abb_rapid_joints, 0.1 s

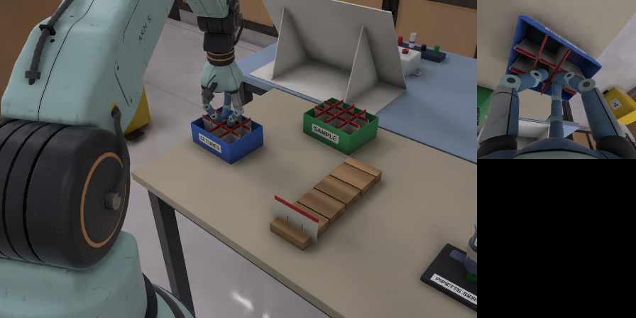R joints -33 58 70 1 43 -55, 522 362 75, 2 8 -100, 6 99 9, 12, tips 0 -24 146, 8 4 147, -7 4 146. Torso joints 308. Camera -101 -343 644, 55 59 -60, 70 -72 -6
MoveAbsJ [-32.5,58.4,70.1,0.8,43.3,-55.0], vmax, fine, tool0;
g_MoveTo 11.7;
Set_thumb [0.0,-24.2,146.5];
Set_index [7.8,4.1,147.2];
Set_middle [-7.3,4.4,146.2];
Set_torso [307.9];

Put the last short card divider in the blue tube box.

MoveAbsJ [-32.8,55.8,71.4,-0.4,44.5,-49.0], vmax, fine, tool0;
g_MoveTo 11.0;
Set_thumb [0.0,-24.1,146.5];
Set_index [7.4,4.1,147.0];
Set_middle [-6.8,4.0,146.3];
